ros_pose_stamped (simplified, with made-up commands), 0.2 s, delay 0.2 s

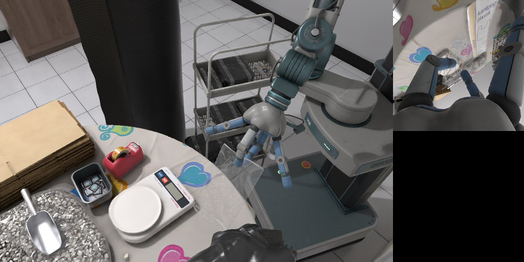R 482 126 184, 57 33 -76, 65 38 65, 22, tips 0 -20 157, 124 0 139, 0 20 158, -124 0 138. Camera 726 522 824, -19 -62 -76, -96 29 -1
pose: {position: {x: 0.4821, y: 0.1258, z: 0.1842}, orientation: {x: 0.466, y: 0.813, z: 0.302, w: 0.175}}
gripper: {position: 0.0217}
thumb: {thumb_x: 0.0000, thumb_y: -0.0202, thumb_z: 0.1575}
index: {index_x: 0.1236, index_y: 0.0000, index_z: 0.1385}
middle: {middle_x: 0.0000, middle_y: 0.0205, middle_z: 0.1577}
ring: {ring_x: -0.1241, ring_y: 0.0000, ring_z: 0.1381}

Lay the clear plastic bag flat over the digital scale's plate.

pose: {position: {x: 0.4854, y: 0.1282, z: 0.1877}, orientation: {x: 0.465, y: 0.813, z: 0.303, w: 0.175}}
gripper: {position: 0.0219}
thumb: {thumb_x: 0.0000, thumb_y: -0.0204, thumb_z: 0.1580}
index: {index_x: 0.1235, index_y: 0.0000, index_z: 0.1384}
middle: {middle_x: 0.0000, middle_y: 0.0206, middle_z: 0.1577}
ring: {ring_x: -0.1242, ring_y: 0.0000, ring_z: 0.1383}
